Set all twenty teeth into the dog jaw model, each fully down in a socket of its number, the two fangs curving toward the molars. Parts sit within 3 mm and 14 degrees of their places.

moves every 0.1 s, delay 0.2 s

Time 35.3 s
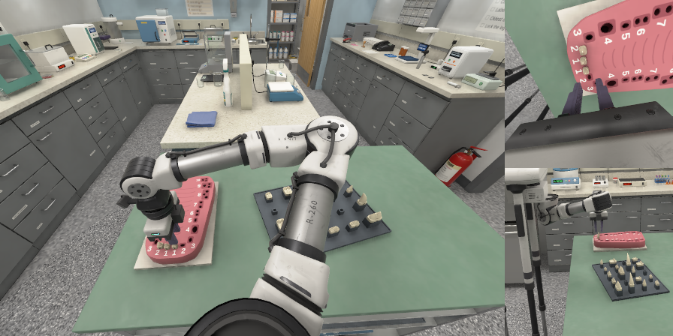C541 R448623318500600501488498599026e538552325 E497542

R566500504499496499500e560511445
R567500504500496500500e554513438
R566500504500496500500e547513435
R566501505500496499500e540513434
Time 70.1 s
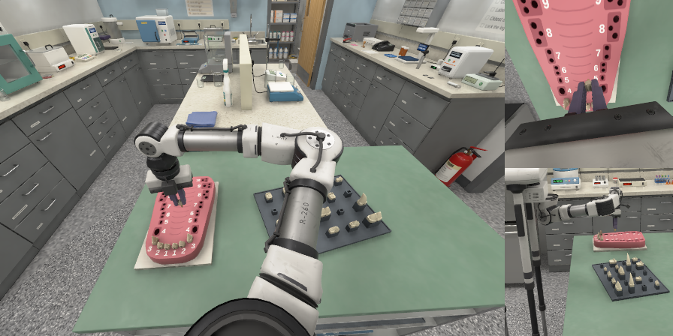C541 R438619343501600500598499521012e531560331 E497542

R473517491501504500500
R488516496
R497513498
R500507500
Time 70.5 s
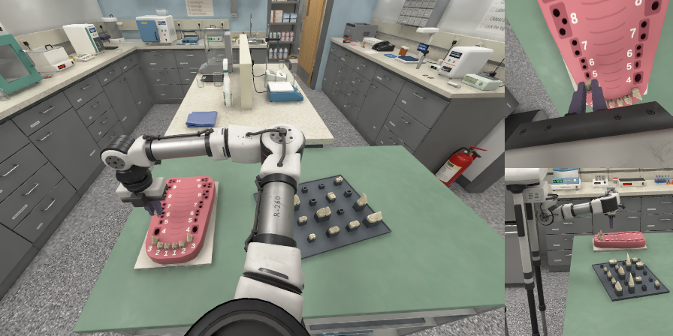C541 R422625337501600501600499509012e513561336 E497542

hold
hold
hold
R501507500499501501500
R501513500
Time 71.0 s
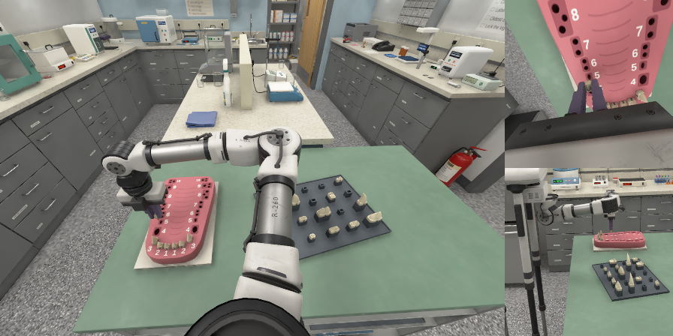C541 R422627337500600501600499509012e513562336 E497542

R501516500
R500515500
R500513500
R500511500e497503501
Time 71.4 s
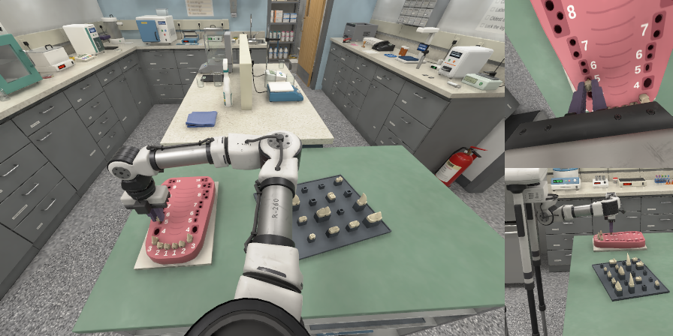C541 R422632337500600500600500508012e514565336 E497542

R500507500e500499500
Re499500500
hold
hold
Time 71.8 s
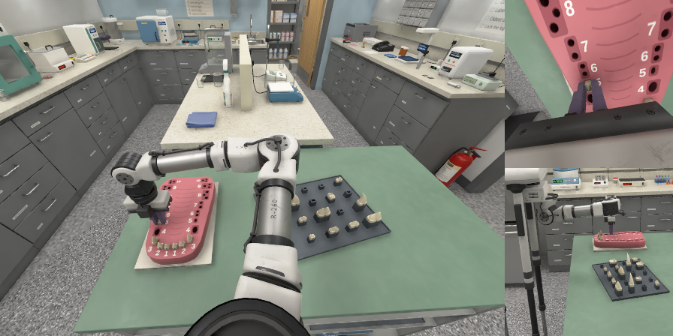C541 R422635338500600500600500508012e513567337 E497542

R500502500500500500510
R500502500500500500508
hold
hold
hold
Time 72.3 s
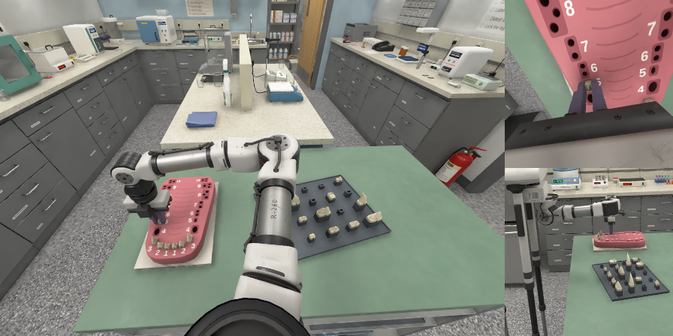C541 R422635338500600500600500508016e513567337 E497542

hold
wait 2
R500490500
R501479500
R507472500500499500500
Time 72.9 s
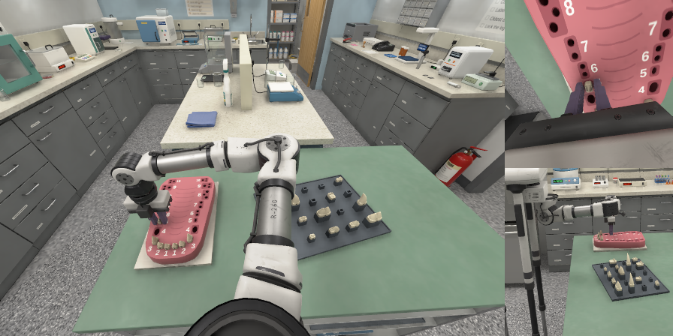C541 R422636337500600500600500508020e513567337 E497542

R517474499500496500505e517486494
R537479498500488500500e535489489
R555486496500480500500e554493482
R567492495500473500500e565500475
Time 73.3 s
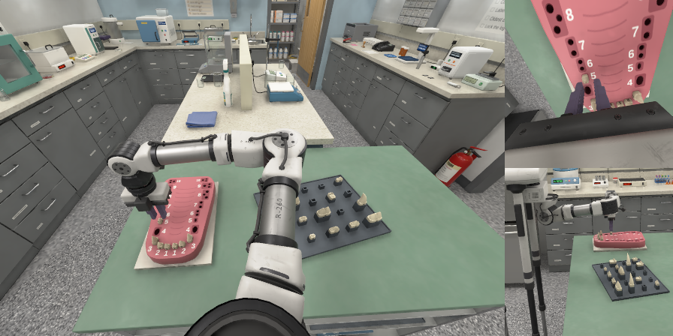C541 R427625337500600500599500512020e521561334 E497542

R571496494500470500500e567505468
R572499494499468500500e566509462
R572500494499468499500e565511456
R572500494500468499500e561513450
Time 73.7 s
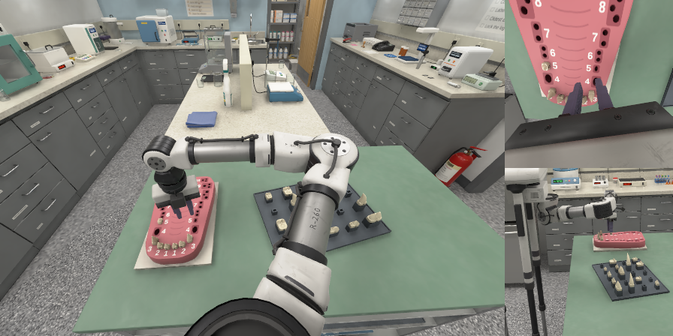C541 R450622336499600501590500543025e541562326 E497542

R572500494500468499500e557513444
R572500495500468499500e549514441
R572501495500468500500e543514436
R572501495500468500500
